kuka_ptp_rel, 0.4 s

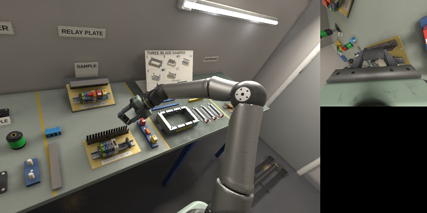R joints 38 37 39 103 30 46 1, 580 77 100, 14 68 -72, -40 -62 -67, 57. Torso joints 476. Camera 95 368 696, 54 -55 -64, -51 -82 26

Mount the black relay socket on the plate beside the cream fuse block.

PTP_REL {A1 -2.28, A2 -3.89, A3 -4.21, A4 6.18, A5 8.14, A6 2.92, A7 22.36}
GRIP(47.4)
